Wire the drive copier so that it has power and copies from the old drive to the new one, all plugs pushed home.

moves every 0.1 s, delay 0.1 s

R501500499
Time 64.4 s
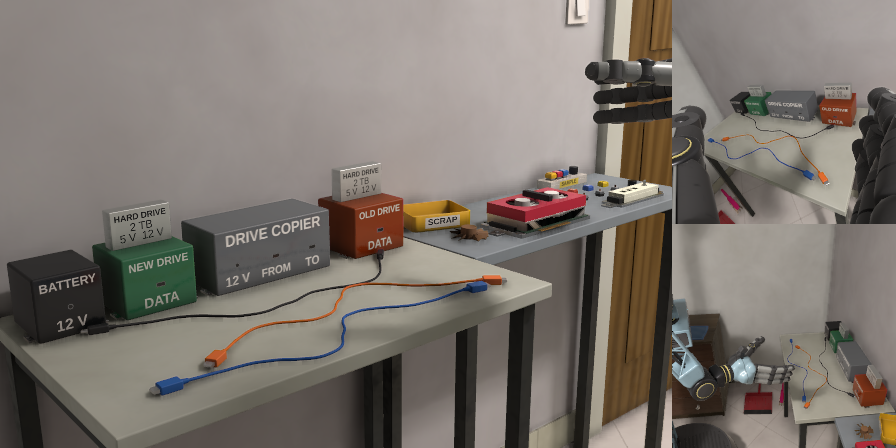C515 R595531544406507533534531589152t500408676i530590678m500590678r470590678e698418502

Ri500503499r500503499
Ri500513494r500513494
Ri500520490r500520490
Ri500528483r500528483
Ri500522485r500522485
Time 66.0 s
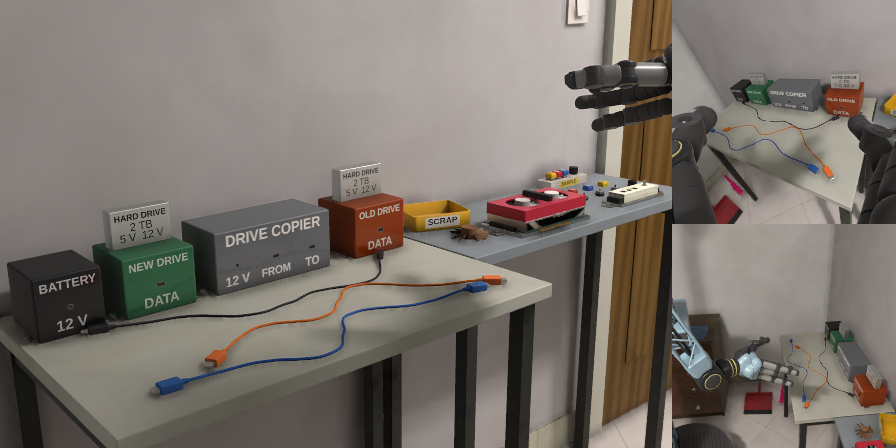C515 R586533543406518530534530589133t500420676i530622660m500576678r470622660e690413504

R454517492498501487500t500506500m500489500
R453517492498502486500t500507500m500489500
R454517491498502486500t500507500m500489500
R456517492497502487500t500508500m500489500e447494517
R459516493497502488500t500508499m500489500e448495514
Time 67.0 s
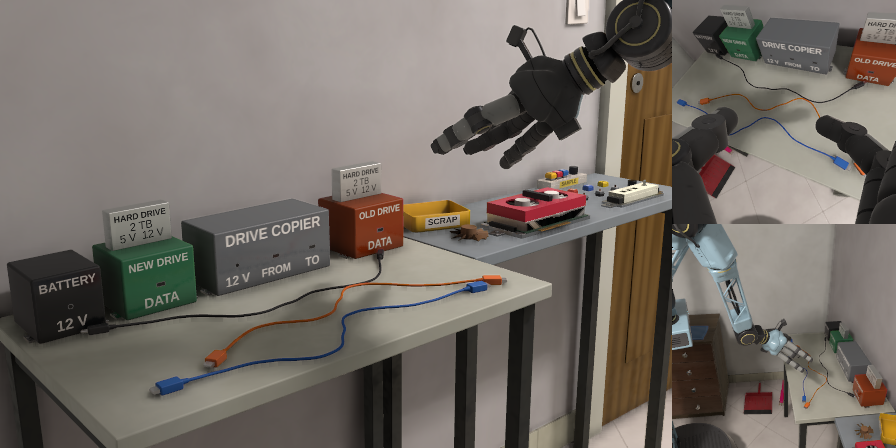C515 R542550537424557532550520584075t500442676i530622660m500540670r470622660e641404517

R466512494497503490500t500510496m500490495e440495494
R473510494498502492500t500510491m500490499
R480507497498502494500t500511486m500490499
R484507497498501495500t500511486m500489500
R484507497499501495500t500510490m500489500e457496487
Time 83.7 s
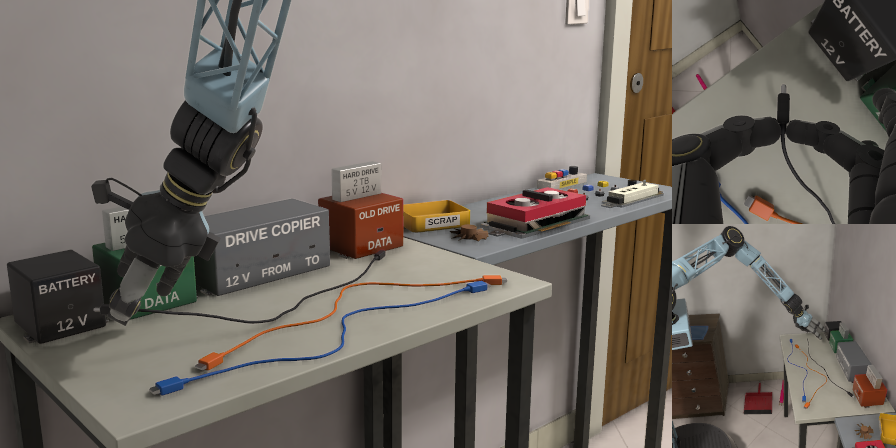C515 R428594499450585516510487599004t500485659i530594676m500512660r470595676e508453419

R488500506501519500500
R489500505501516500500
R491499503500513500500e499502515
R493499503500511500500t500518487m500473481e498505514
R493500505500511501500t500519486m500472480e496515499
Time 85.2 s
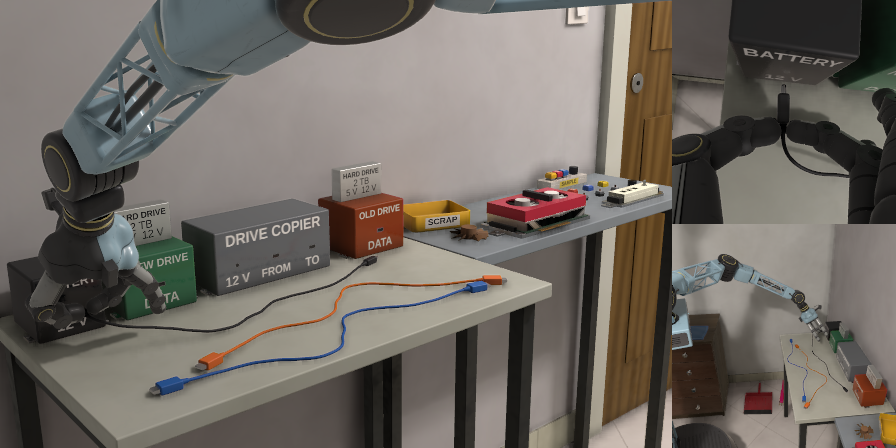C515 R412600509476586546577488562004t500485659i530594677m500512661r470594677e505488403

hold
Rm500472481
Rt500515489i500498501m500477485r500498501
Rt500512491i500495502m500482489r500495502
R501500500t500510493i500496501m500486492r500496501
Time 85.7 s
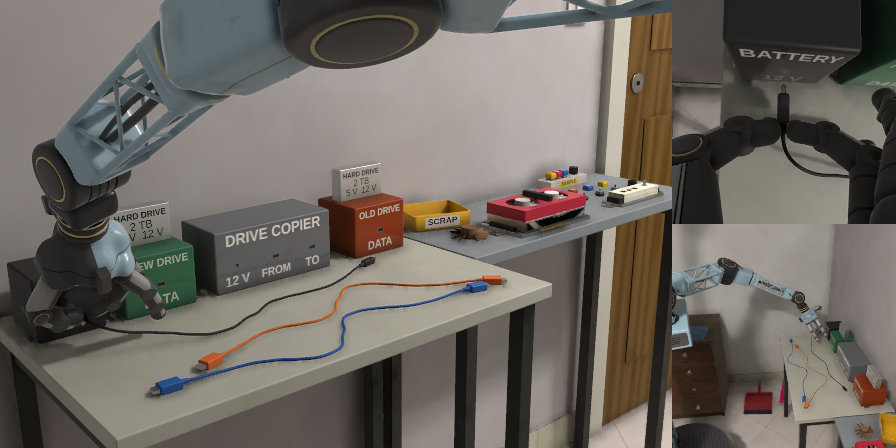C515 R412601509478585548580488559004t500485659i530593677m500512661r470593677e505493402

R501500501i500499500r500499500
R500499504500499500500i500503499r500503499
R499498505
R498498505
R498500503
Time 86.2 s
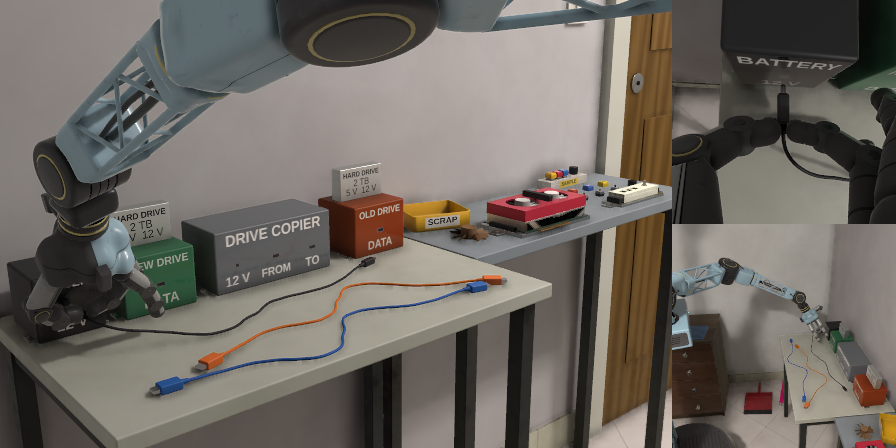C515 R411600510477585548579488560004t500485659i530593677m500512661r470593677e505493403

R499500503i500501499r500501499
R499500503
hold
R500500501
R500500501
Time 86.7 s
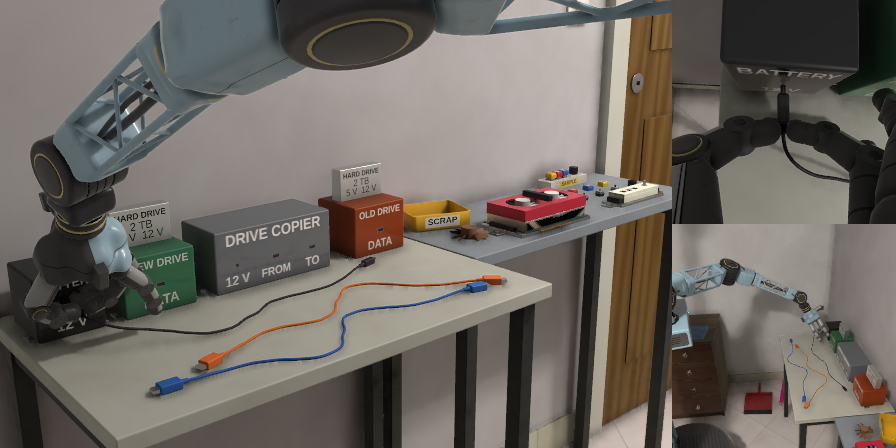C515 R410600512478585548579487560004t500485659i530594676m500512661r470594676e505494405

R499500502
hold
Rm500485491
Rt500512492m500482489
Rt500514490m500479486
Rt500517488i500501500m500475483
R500500502499501501500t500518487m500473481
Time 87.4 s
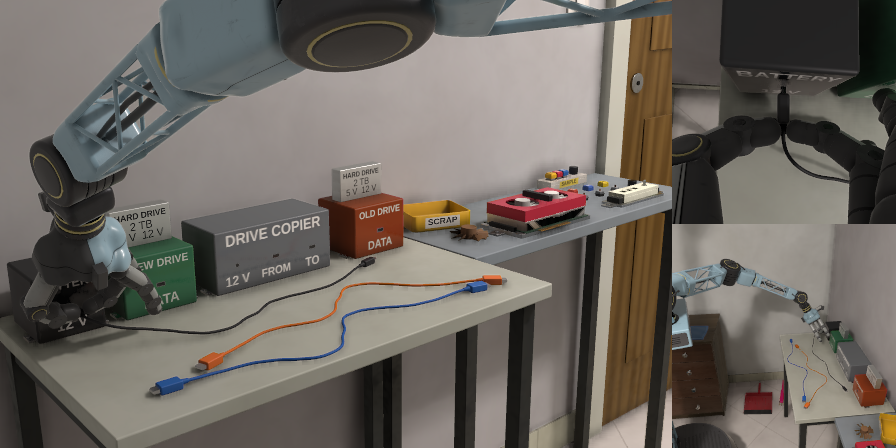C515 R410600512478585548579487560004t500485659i530594676m500512661r470594676e505494406

R500500503499503501500t500519486m500471479
R499499504500504500500
R498500504501504500500i500499500
R498500505500504500500
R498500506500503500500
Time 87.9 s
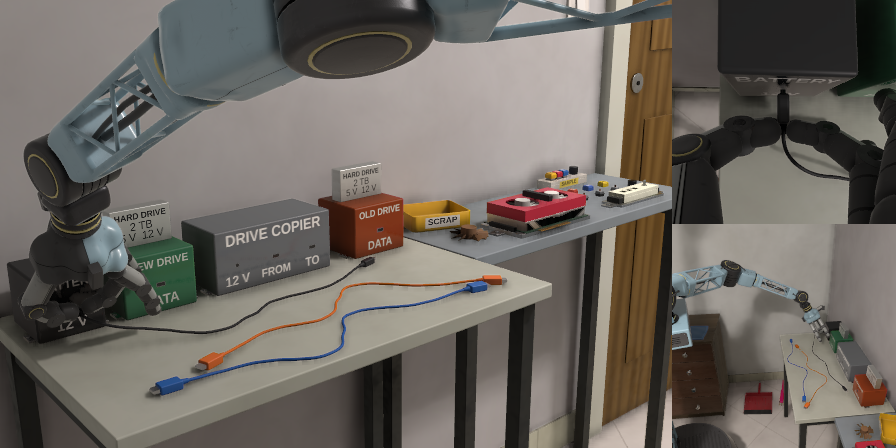C515 R409600513479585548582488556004t500485659i530595676m500512661r470594676e505496407

R499500506
R499500506
hold
R498500507
hold
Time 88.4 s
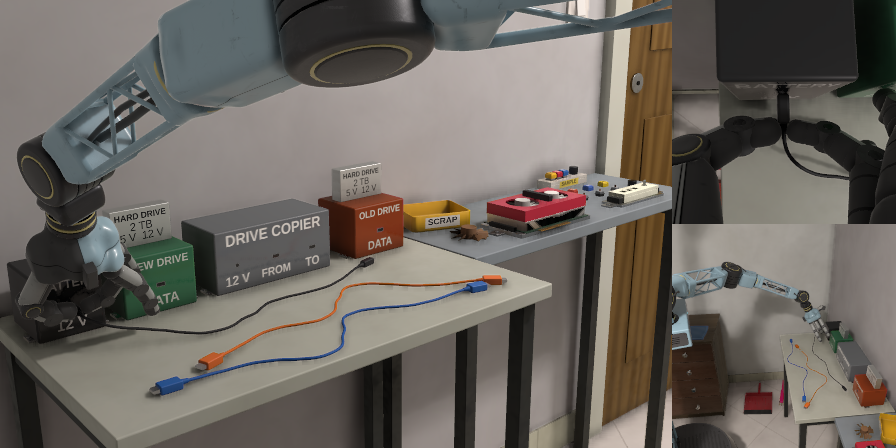C515 R409600513481585548583488554004t500485658i530594676m500513661r470594676e505498409

hold
R499500503
R500500500500500500500t500518488
R501500499
R502500499
hold
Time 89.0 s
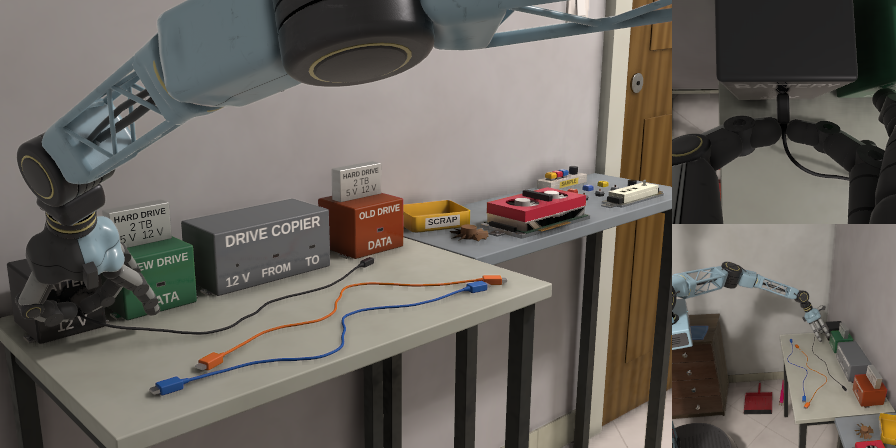C515 R409600513481585548583488555004t500485658i530594676m500513661r470594676e505497408

hold
R501501499t500514491m500477485
Rt500505497m500491495
R501500500t500499500m500500501
R502498500m500501500
R502495500e500506505
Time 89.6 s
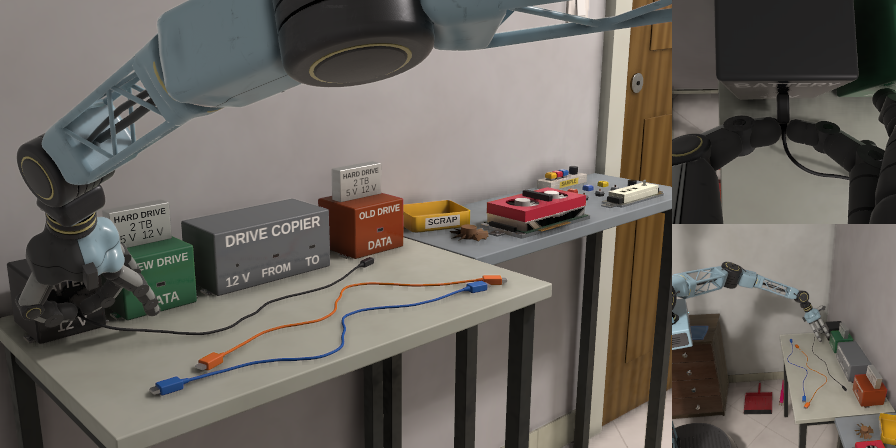C515 R409601513481585549583488554004t500485658i530594676m500512661r470594676e505498408

R502491500t500499500
R508487504500502500500t500497500i500510495m500503500r500510495
R515484509500504500500t500498500i500513494r500513494
R527487517500506500500t500499500i500520489m500501499r500520489
R536492523500506500500i500518488r500518488
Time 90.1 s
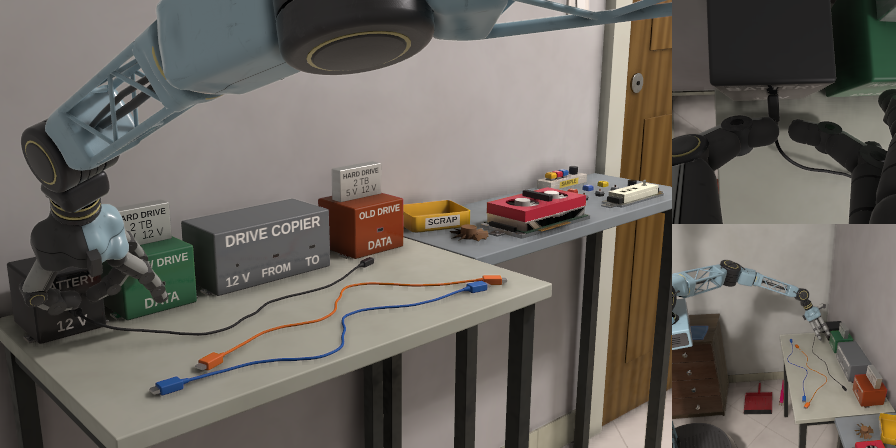C515 R412596515482585549584488552009t500483658i530602673m500515661r470602673e505494406

R544496529500506500500i500515489r500515489e499491506
R547498531500506500500i500510492r500510492e499493508
R547500531500507500500i500506495r500506495
R547500530500507500500i500503497r500503497
R547500530500507500500i500502498
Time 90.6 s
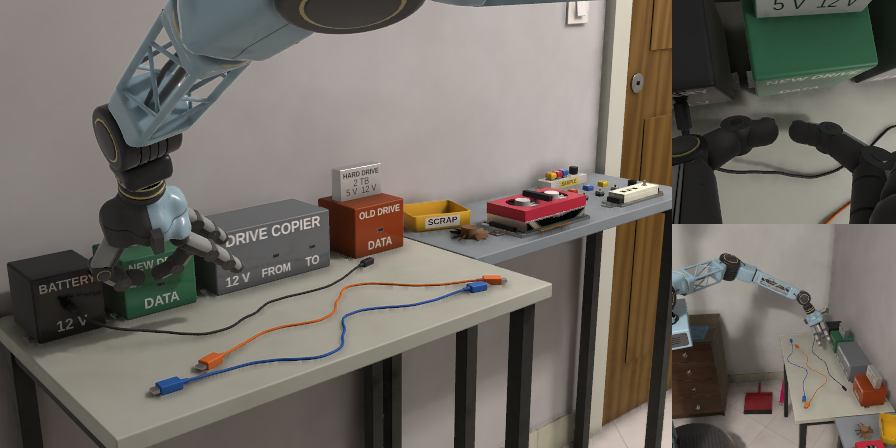C515 R432594529487585550590488543009t500483658i530622659m500515660r470623659e504486407

R547500530500506499500r500501499e498496518
R547499531500506499500e498498520
R547500531500507499500
R547500531501507500500
R546499530501507500500
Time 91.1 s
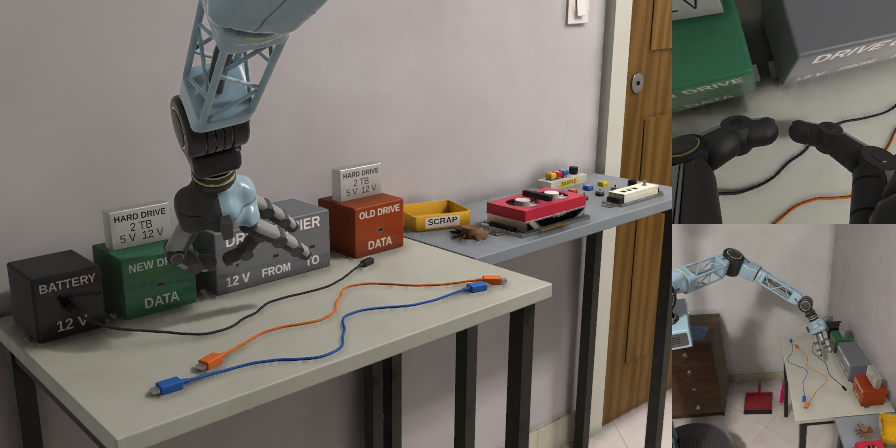C515 R456594544493586551594488533009t500483658i530624657m500515660r470624657e504479415

R547500530500506500500e499499526
R547500530500506500500e500499526
R548500531500507500500
R547500530500507500500
R546500531500506500500
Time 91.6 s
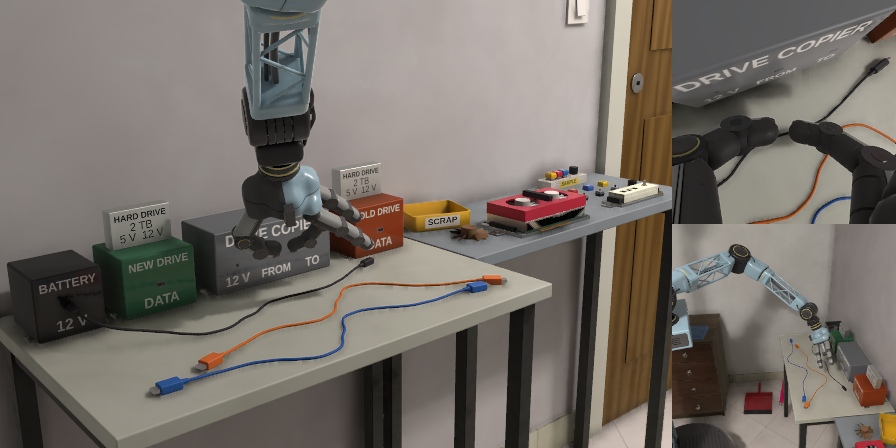C515 R480594560498585552597488522009t500483658i530624657m500515660r470624657e504474427

R547501530500506499500e502503531
R547502530500507499500e502508530
R544505528500507500500e502511529
R538510524500506500500
R530515519500506500500
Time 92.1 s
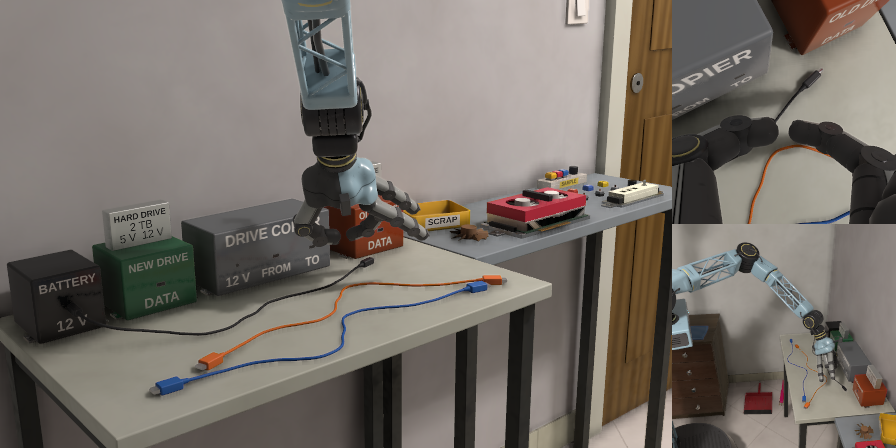C515 R503594575505585552599488511009t500483658i530624657m500515660r470624657e506470443

R519516511501505500500
R510511505501504500500
R505506501
R502502500
hold
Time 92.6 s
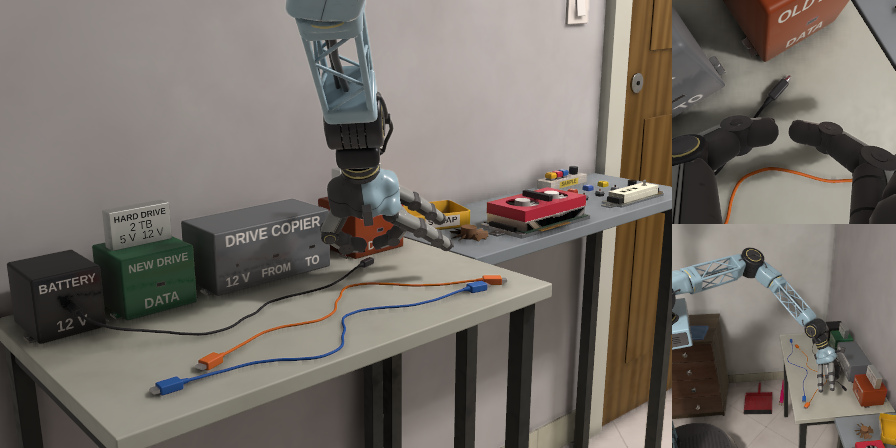C515 R512600581509585552599488503009t500483658i530624657m500515660r470624657e506476449

hold
R498502502
R495505506
R492509511
R490511512
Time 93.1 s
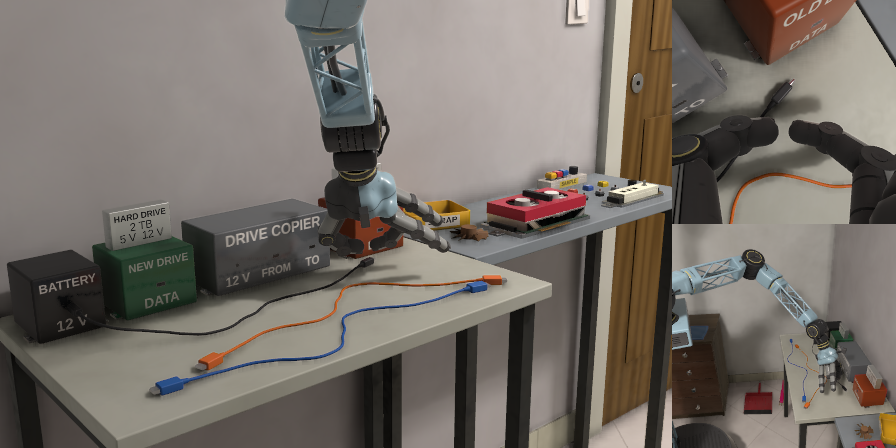C515 R510602583509585552599488503009t500483658i530624657m500515660r470624657e506478450

R492513511
R494514508
R498514504e500522507
R499512501e501519504
R500508499e501513503
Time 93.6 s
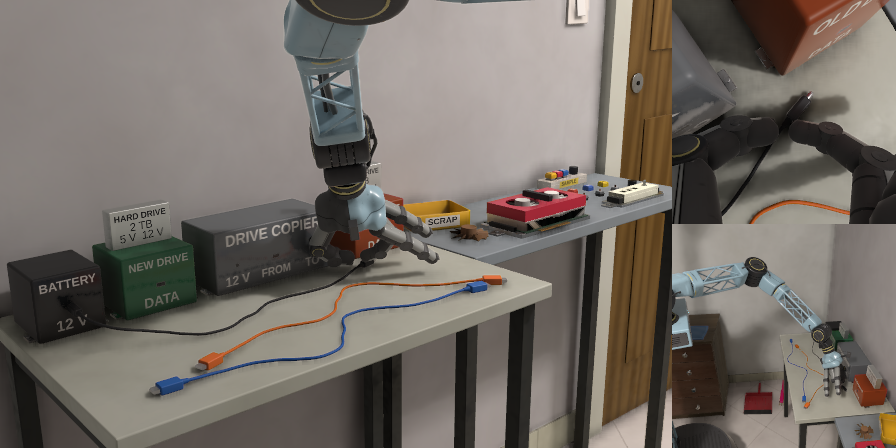C515 R506609587509585551599487503009t500483658i530624657m500515660r470624657e507486453

R500504499e501509504
R502502498e500507502
R505502495e500505499
R510500489e499500497
R515499483t500501500e498494494
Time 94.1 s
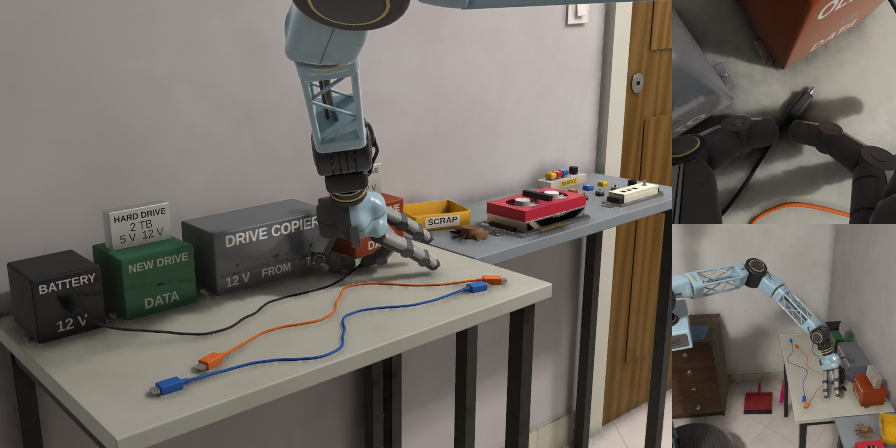C515 R507610586509585552599488503008t500483658i530624657m500514660r470624657e507488453

R519501478e499491493
R519500477e499487494
R520500477e499489494
R518499480
R513502485
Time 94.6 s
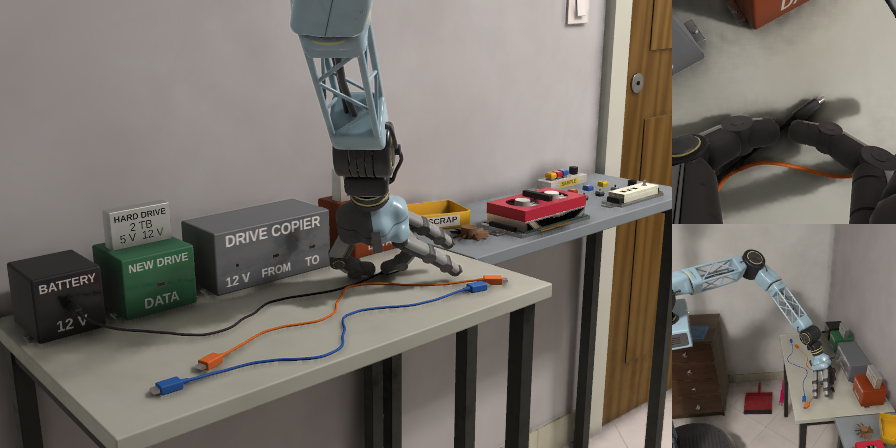C515 R516610575509585552599488503007t500484658i530624657m500514660r470624657e506478450

R507500492
R505497497
R503493499t500498500m500502500
R501488499t500495500m500505500
R501484499500501500500e498503491
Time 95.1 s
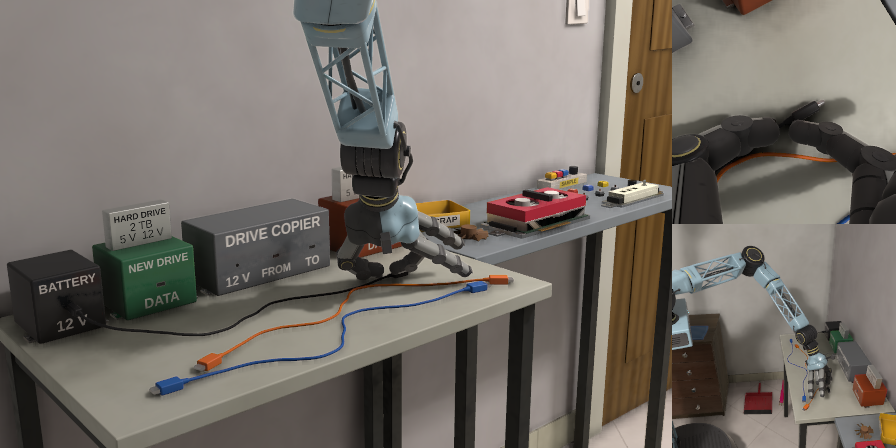C515 R518608573509585552599488503009t500483658i530624657m500515660r470624657e506473449

R500476500500506500500e495513479
R499472500500511500500e493524470
R496474500500515500500
R495482500500517500500
R493491501500518500500
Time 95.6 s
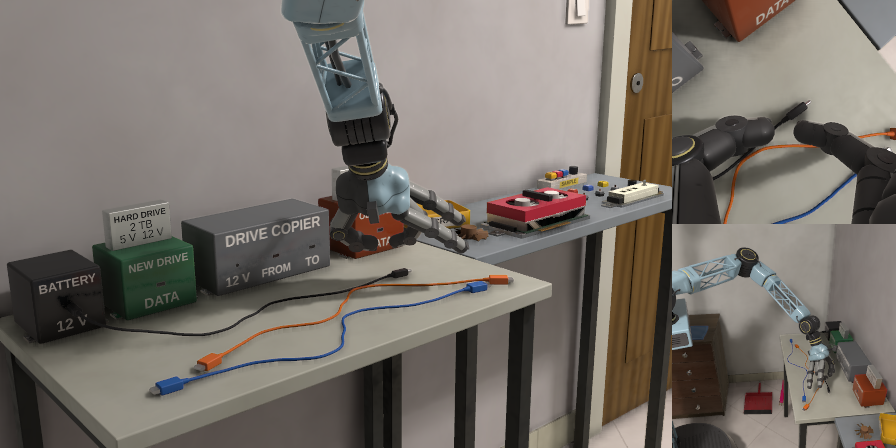C515 R517596572517585549598488487017t500479658i530624657m500519660r470624657e504477439

R493498501500518500500
R493503501500518500500
R494506501500517500500
R495509501500517500500
R496512500500517500500
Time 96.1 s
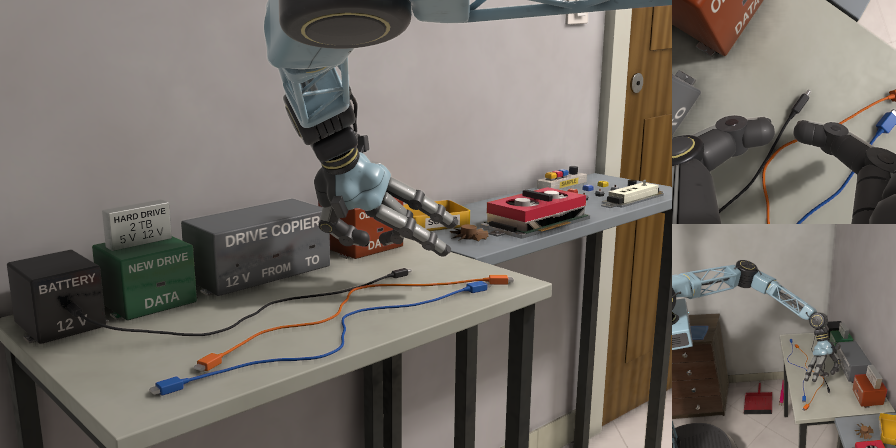C515 R513596573531585542590488457017t500479658i530624657m500519660r470624657e504492436

R498512500500514500500e505530514
R499509500500510500500e504522513
hold
R500502500
R501500500500500500500
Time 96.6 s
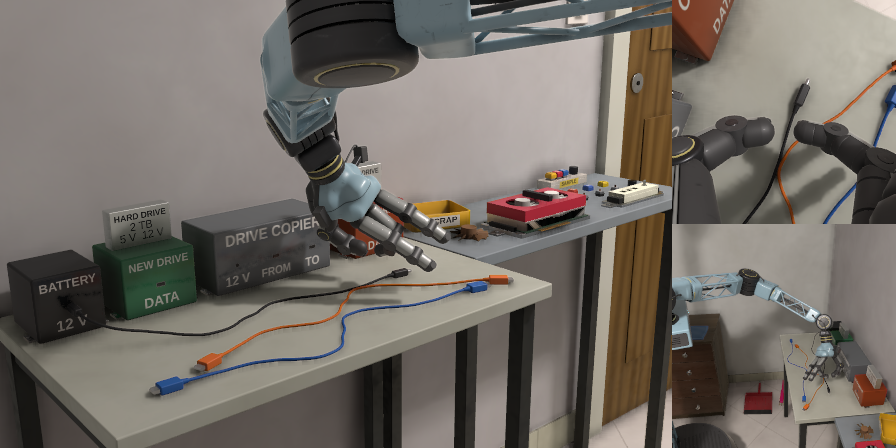C515 R512600573539585535580488442017t500479658i530624657m500519660r470624657e505502440

hold
hold
hold
R502499499500501501500
R503498499500504501500
R504498499500507500500
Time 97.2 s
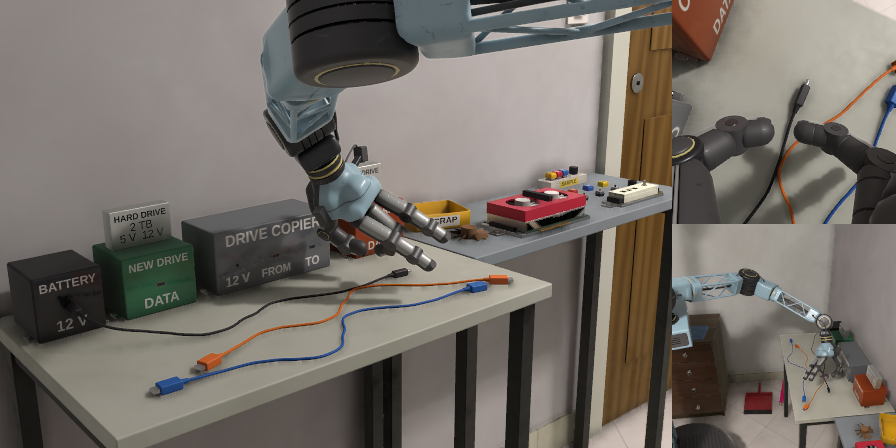C515 R512600573539585535580488441017t500479658i530624657m500519660r470624657e505502440

R506500500500509500500
R509502499500510500500
R509505499500511500500
R507508499500511500500
R505509500500509500500
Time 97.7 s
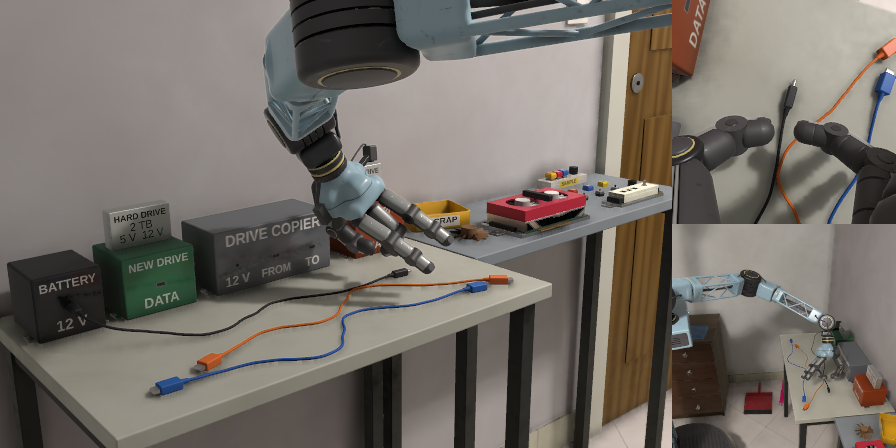C515 R515600572544585529570488429017t500479658i530624657m500519660r470624657e506503444

R504507500500506500500
hold
hold
hold
hold
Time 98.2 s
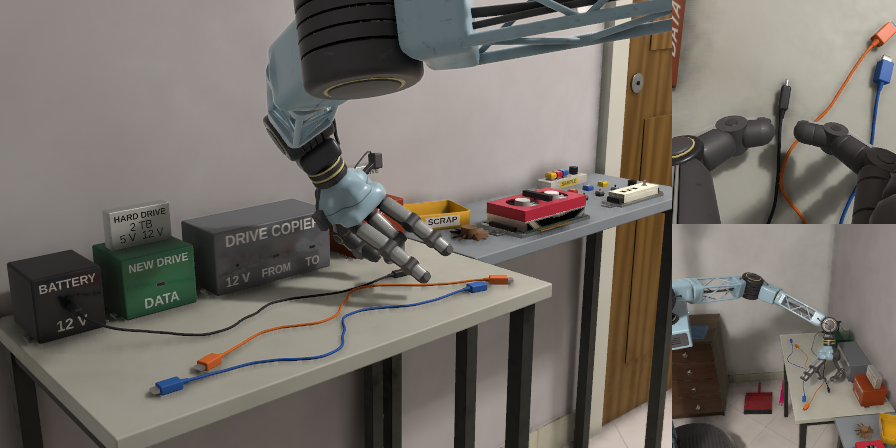C515 R517603572547585524563488423017t500479658i530624657m500519660r470624657e507506447

R504503502500504500500
R508506504500508500500
R511510505500509500500
R510512504500507501500
R506513502500505501500
R503512501e506515510
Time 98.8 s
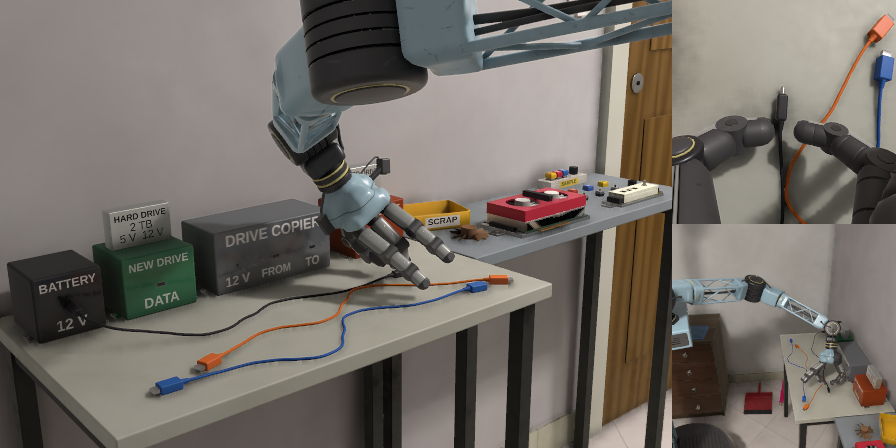C515 R520606574549585519554488417017t500479658i530624657m500519660r470624657e508508453

R501509500e504512507
R501506499
R501504499500500500500
hold
hold
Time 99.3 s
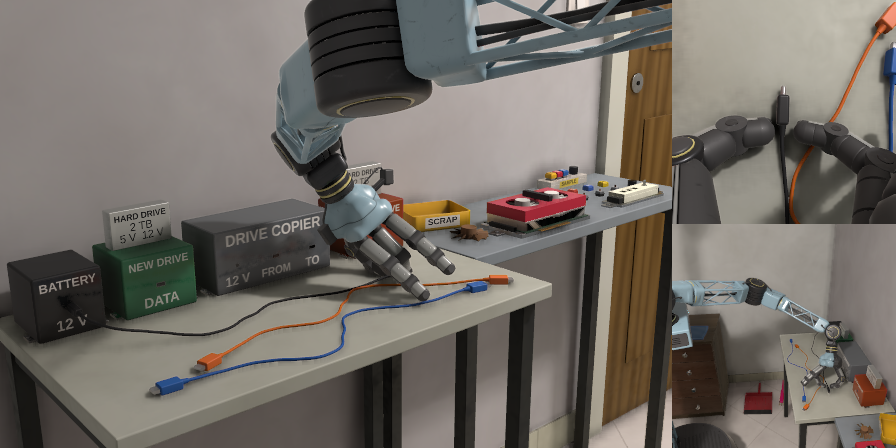C515 R520610574549585518552488416017t500479658i530624657m500519660r470624657e509511454

R501500499t500502500m500498500
Rt500506500m500495500
R501500500m500495500
Rm500495500
R501501500t500503500m500495500
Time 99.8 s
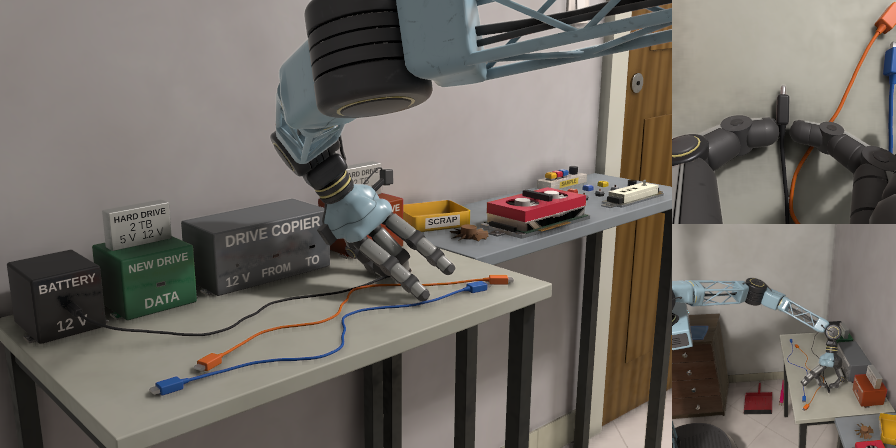C515 R520610575549585518552488416008t500484657i530624657m500515660r470624657e509511454

R501501499499500500500t500503500m500495500
Rt500501499i500499501m500495497r500499501
R501501500499500499500t500508494i500496504m500485490r500495505
Rt500515489i500493506m500476482r500493506
Rt500517489i500492506m500474481r500493506
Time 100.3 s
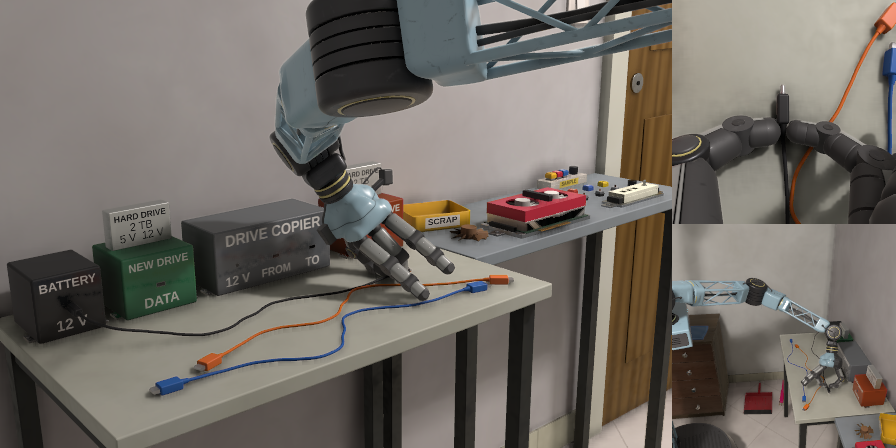C515 R520610574550585517552486416005t500484658i530622659m500512660r470622659e510511455

Rt500518488i500492506m500472480r500492506
Ri500492506r500492506
Ri500492505m500471480r500492506
Rt500519488i500492505r500492506
Ri500492505r500492506
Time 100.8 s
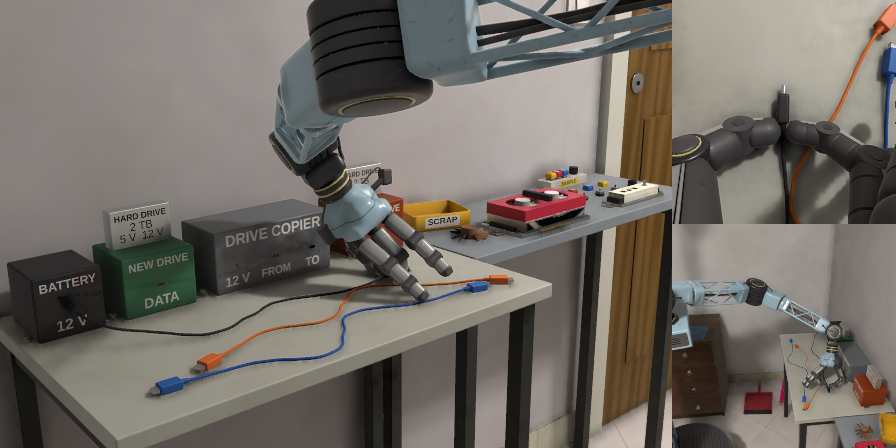C515 R520610574550585517552486416004t500484658i530609668m500512660r470616664e510511456

R501499500i500492505
R502494500500498500500t500520487i500492505m500471479r500492506
R502482500501492501500i500492504
R501470499501487501500
R500460497501482501500t500518488i500496502m500473481e491478473
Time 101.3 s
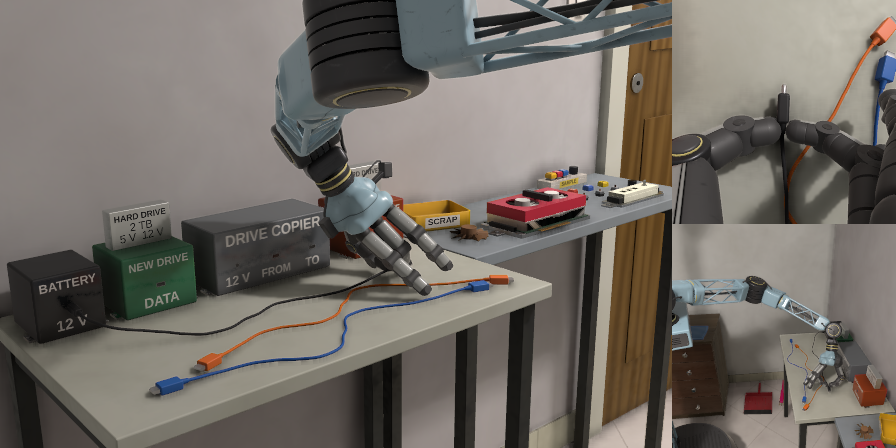C515 R521606575548585520558486420004t500485659i530598675m500512661r470609670e509509454

R501457498501480500500t500520486i500497501m500470479e491475475
R502458499501479500500e493472475
R501462498501480500500e494469480
R500468498501480500500e497470483
R499478497500480499500
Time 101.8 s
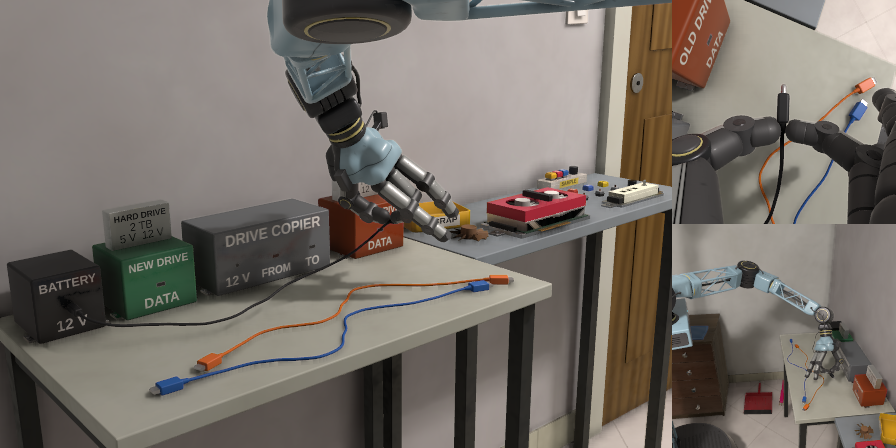C515 R520585574537585536582487444004t500485659i530594676m500512661r470607671e504492440

R491483495500479499500
R484493491500479500500
R471495487501479501500
R464498483501480500500e500487485
R460500481500480500500e501488484
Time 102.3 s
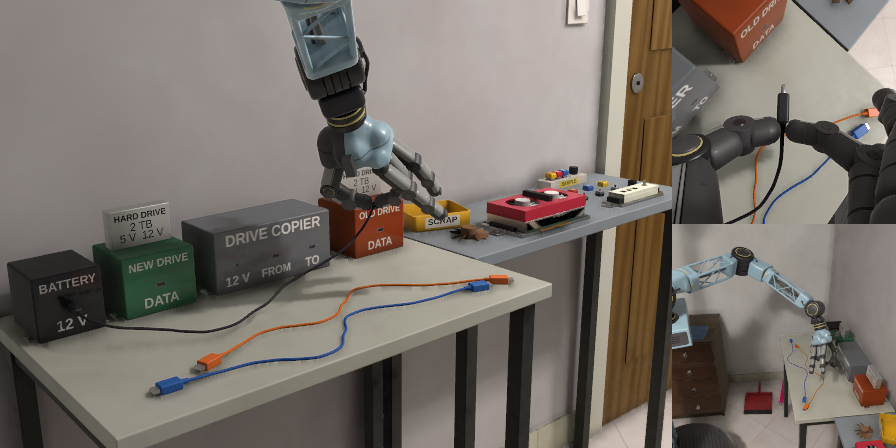C515 R511579571522585547597487478004t500485659i530594676m500512661r470607671e504476431

R459501481500480500500e501488490
R459501482500479501500e502483494
R458504482500479501500e502484498
R459511482500479501500e502488503
R458517482500480501500e502489509
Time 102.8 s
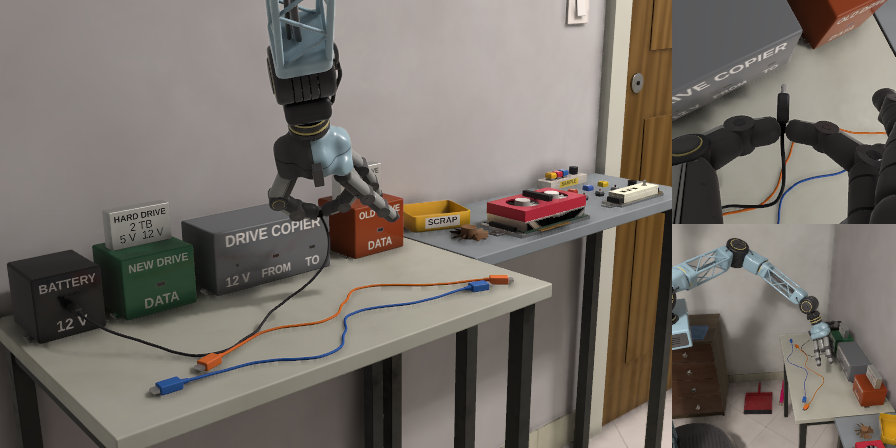C515 R489581562504585552598487514004t500485659i530594676m500512661r470607671e505467425

R460525482500480501500e502492517
R462530483500480501500e502494525
R471531487499481501500e503494532
R480527491499484501500e504494536
R487524494499486501500e503500531
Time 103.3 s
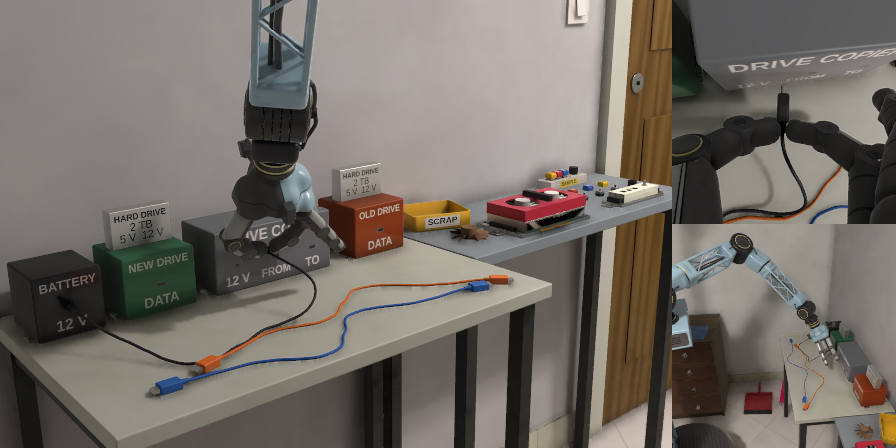C515 R470594554486585551588487546004t500485659i530594676m500512661r470607671e506460432

R491519495499488501500e501507520
R496512497500490501500e499511510
R500506498500494501500
Rt500518487m500473480
Rt500515490i500497501m500477485r500498501
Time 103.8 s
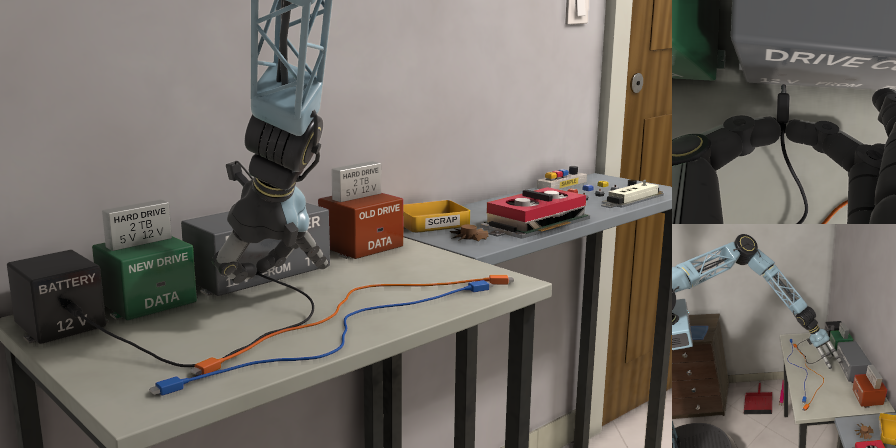C515 R466600552477585547579488560004t500485659i530594676m500512661r470607671e507460439

Rt500512493i500495502m500482489r500497502
Rt500510493i500497501m500484490r500499500
Ri500501500
R503501499r500501499
hold
Ri500502499r500507496
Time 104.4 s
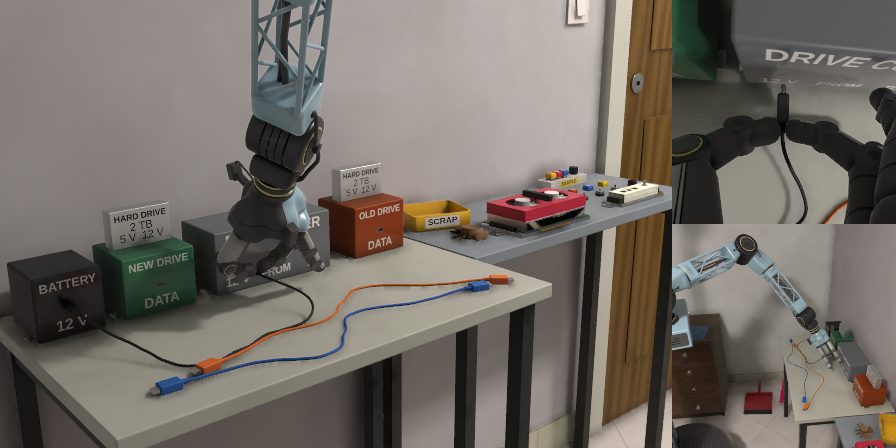C515 R466600552477585547579488560004t500484659i530592677m500512661r470601675e507461439

hold
hold
R501500500
R500500501
R499500502
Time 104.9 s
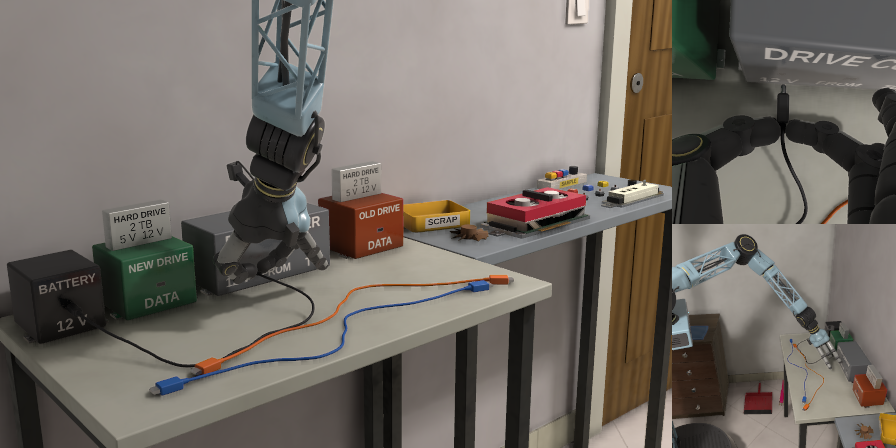C515 R466600553477585547579488560004t500484659i530594676m500512661r470606671e507461439

R499500503
R499500503
R500500502
R500500501
R501500501
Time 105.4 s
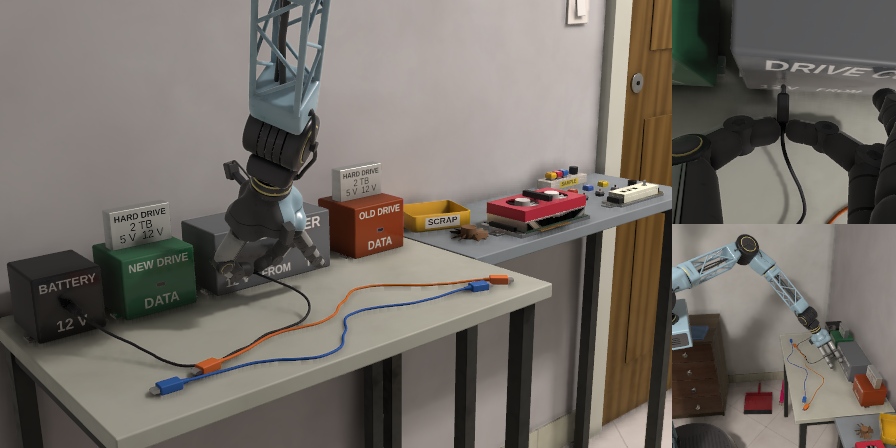C515 R465600554477585547579488560004t500484659i530594676m500512661r470607671e507460441

R501500502
R501501502
hold
Rt500511493m500483489
Rt500513492m500480487
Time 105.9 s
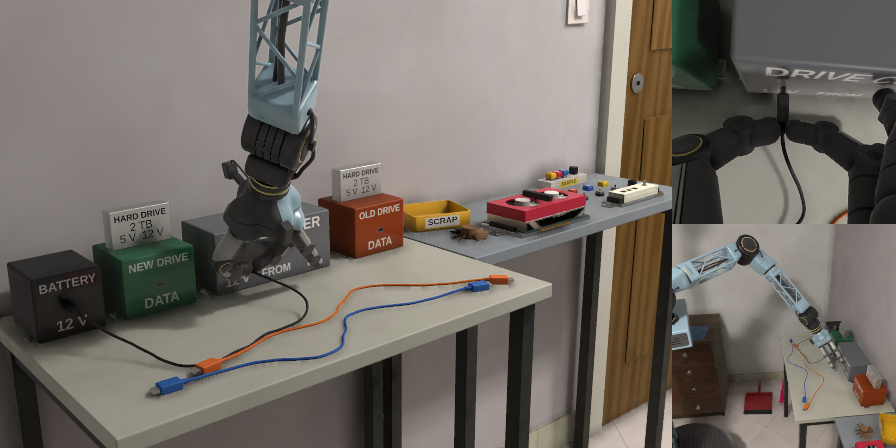C515 R464600555477585547579488560004t500484659i530594676m500512661r470607671e507461442

Rt500515491m500477485
Rt500514491i500498501m500479485r500499500
R502500501500501500500t500512493m500481488
R501500502500502500500t500514491i500499501m500479485r500501499
R500500503500504500500t500516490i500501500m500476483r500505497
R499501504500504500500t500517489m500474481
R499501504500504500500t500519488m500471478
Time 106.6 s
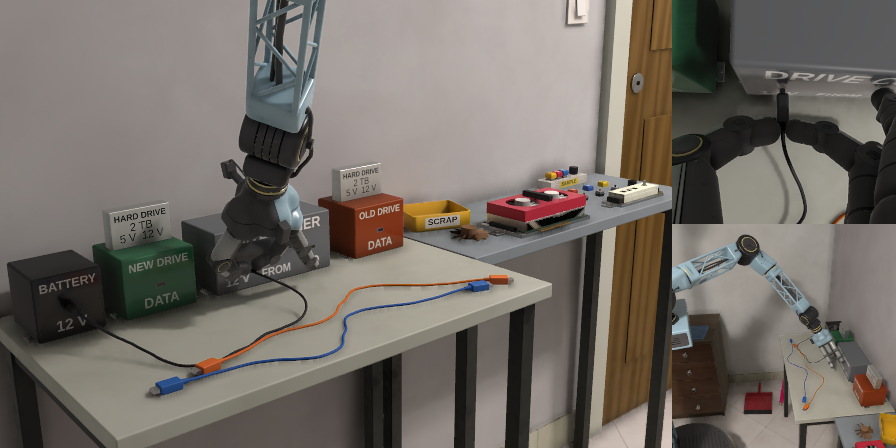C515 R463600555479585547580488558004t500484659i530593677m500512661r470602674e507461442

R500501505500504500500t500520487m500470477
R500500505
R500500505
R499500505
hold
